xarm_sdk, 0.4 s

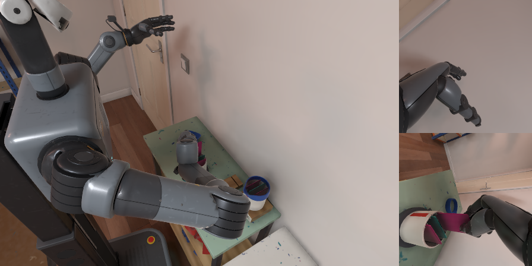R 427 125 167, 60 24 -76, -31 95 6, 0, tips 17 40 124, 24 55 125, 6 55 125, -14 43 56. L 402 403 568, 83 -55 9, -55 -83 -6, 96, tips 17 13 122, 29 -106 124, 6 -107 125, -18 -107 121. Camera 209 -550 951, 24 67 -70, 95 -32 1
right.set_servo_cartesian([426.9, 125.1, 167.0, 175.8, 40.1, -164.8])
right.set_gripper_position(0)
right.move_thumb(16.9, 40.0, 123.8)
right.move_index(24.2, 55.4, 124.5)
right.move_middle(5.6, 54.6, 124.7)
right.move_ring(-13.6, 43.1, 56.1)
left.set_servo_cartesian([402.2, 403.1, 568.0, -32.2, -83.9, 178.6])
left.set_gripper_position(850)
left.move_thumb(16.8, 12.6, 122.0)
left.move_index(29.1, -105.9, 123.5)
left.move_middle(5.6, -106.9, 124.6)
left.move_ring(-18.0, -107.0, 121.0)

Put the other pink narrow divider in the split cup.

right.set_servo_cartesian([425.9, 125.5, 144.0, 175.8, 40.0, -164.8])
right.set_gripper_position(4)
right.move_thumb(17.8, 50.4, 120.4)
right.move_index(24.3, 49.7, 122.5)
right.move_middle(5.6, 50.7, 122.9)
right.move_ring(-13.4, 43.2, 56.1)
left.set_servo_cartesian([402.3, 403.6, 567.8, -31.8, -83.9, 178.3])
